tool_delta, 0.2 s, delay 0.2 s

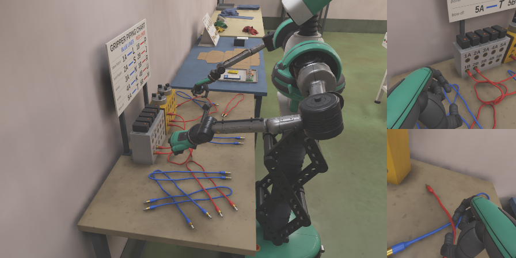R 33 782 1629, -13 94 -31, -93 -1 37, 14, tips 18 27 106, 17 67 108, 6 43 74, -10 40 66, -22 39 60. L -38 638 900, 9 87 49, 98 1 -20, 13, tips 18 -27 106, 17 -67 108, 6 -43 74, -10 -40 66, -22 -39 59. Base. Camera 818, 0 53 85, 100 0 0

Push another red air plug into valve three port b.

R485501511491500525517t498489501i498511500m500500499r500500500l501500500 L500500500500500500501t500500500i500500500m500500500r500500500l500500500 B500500500
